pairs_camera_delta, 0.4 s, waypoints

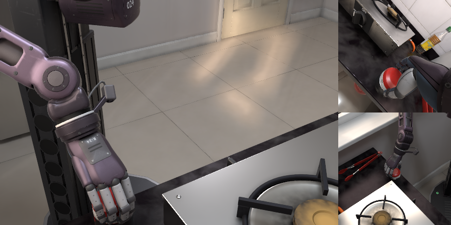R -88 137 594, 0 84 55, 64 42 -64, 54, tips 12 7 105, 18 74 105, 3 74 105, -11 68 102, -23 70 91. Camera 491, 0 -84 -55

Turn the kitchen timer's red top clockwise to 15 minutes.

position x=+0 y=+5 z=+2 rotation rx=+0.0 ry=+35.3 rz=+23.4 grip=-14 thumb thumb_x=+3 thumb_y=+40 thumb_z=-11 index index_x=-1 index_y=-23 index_z=-3 middle middle_x=+1 middle_y=-14 middle_z=-2 ring ring_x=+1 ring_y=-5 ring_z=-1 little little_x=+0 little_y=+0 little_z=+0
